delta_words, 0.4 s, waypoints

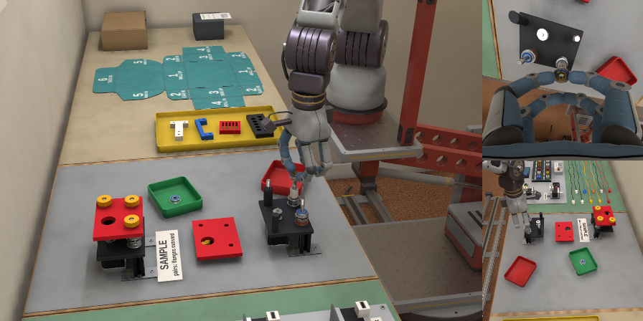R 121 582 965, 0 100 1, -41 -1 91, 17, tips 18 -17 131, 18 16 131, -18 6 130, -18 -6 130. Camera 1502, 0 50 87, 100 0 0

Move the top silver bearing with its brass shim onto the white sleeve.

R down 3 cw 1 close 15t500504498i500493497m500496497r500504498
